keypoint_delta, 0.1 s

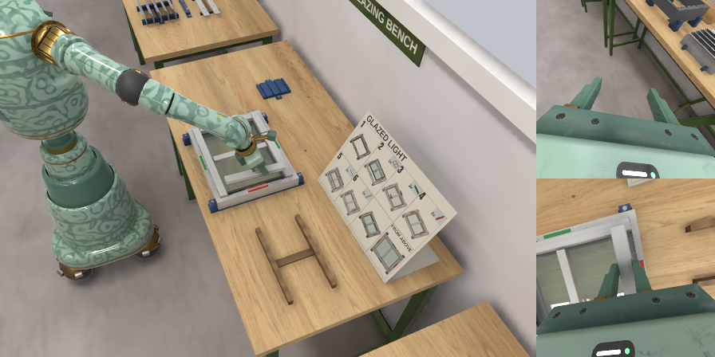R -18 1052 937, 37 92 15, 37 1 -93, 25. L -1003 1012 1817, 19 58 80, 97 2 -24, 80. Base. Camera 2017, 0 76 65, 100 0 0

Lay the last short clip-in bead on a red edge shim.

R501506491510501475491501521 L500500501 B500500500
